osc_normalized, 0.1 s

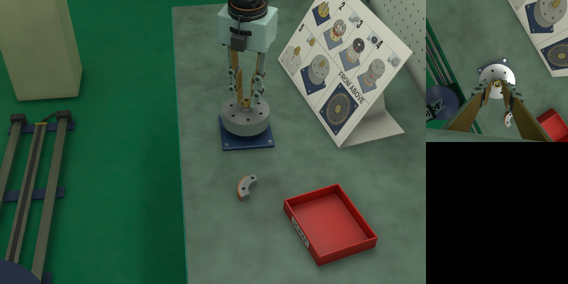R 880 165 127, 0 0 -100, 87 -50 0, 31. Camera 724 -929 999, 4 73 -68, 100 -9 -3

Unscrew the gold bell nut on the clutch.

[0.000, 0.000, 0.000, 0.000, 0.001, -0.008, 1.00]
